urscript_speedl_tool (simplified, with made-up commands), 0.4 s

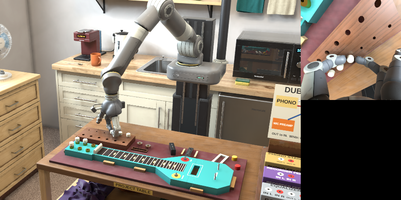R -165 762 1572, 1 100 1, -43 0 90, 24, tips 0 -25 157, 30 125 157, 0 22 160, -30 125 156. Base. Camera 809, 1 35 94, 100 -2 0

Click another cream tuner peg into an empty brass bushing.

speedl(in_tool([0.001, 0.001, 0.004, 0.00, 0.00, 0.00]), a=5)
rq_move(232)
set_thumb([0.000, 0.006, 0.000])
set_index([0.000, 0.000, 0.000])
set_middle([0.000, -0.018, 0.000])
set_ring([0.000, 0.000, 0.000])
set_base([0.000, 0.000, 0.000])
